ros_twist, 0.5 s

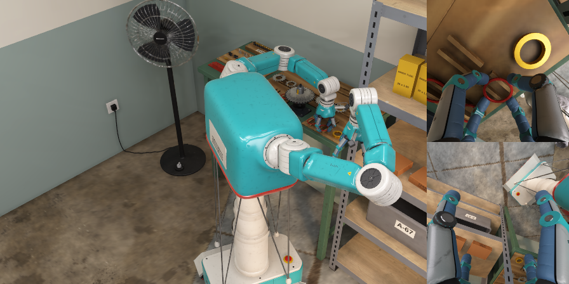R 254 -299 260, 0 0 -100, 0 100 0, 126, tips 0 -73 123, 72 0 123, 0 72 123, -72 0 123. L 405 125 16, 0 0 -100, 37 -93 0, 40, tips 0 27 123, 26 0 123, 0 -27 123, -27 0 123. Base. Camera -471 -1231 1263, 20 74 -64, 95 -31 -7

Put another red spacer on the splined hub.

right_twist: {linear: {x: 0.000, y: 0.000, z: 0.000}, angular: {x: 0.00, y: 0.00, z: 0.00}}
right_gripper: {position: 0.126}
right_thumb: {thumb_x: 0.000, thumb_y: 0.000, thumb_z: 0.000}
right_index: {index_x: 0.000, index_y: 0.000, index_z: 0.000}
right_middle: {middle_x: 0.000, middle_y: 0.000, middle_z: 0.000}
right_ring: {ring_x: 0.000, ring_y: 0.000, ring_z: 0.000}
left_twist: {linear: {x: 0.000, y: 0.000, z: 0.114}, angular: {x: 0.00, y: 0.00, z: 0.00}}
left_gripper: {position: 0.025}
left_thumb: {thumb_x: 0.000, thumb_y: 0.000, thumb_z: 0.000}
left_index: {index_x: 0.000, index_y: 0.000, index_z: 0.000}
left_middle: {middle_x: 0.000, middle_y: 0.000, middle_z: 0.000}
left_ring: {ring_x: 0.000, ring_y: 0.000, ring_z: 0.000}
cmd_vel: {linear: {x: 0.000, y: 0.000}, angular: {z: 0.000}}
